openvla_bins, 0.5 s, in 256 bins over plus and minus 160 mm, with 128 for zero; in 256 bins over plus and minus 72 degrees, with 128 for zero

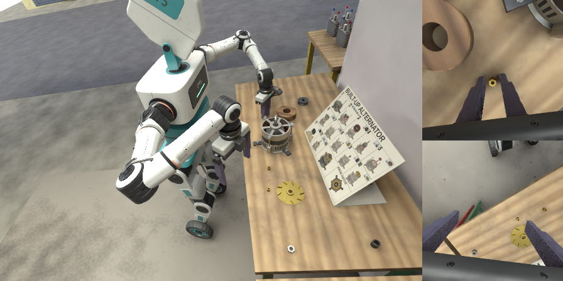R 84 93 792, 16 69 71, 65 -62 45, 128. L 311 -144 1298, 16 69 71, -66 61 -44, 28. Base. Camera 887, -16 -69 -71

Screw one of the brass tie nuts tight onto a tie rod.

128 128 128 128 128 128 255 128 128 128 128 128 128 1 128 128 128
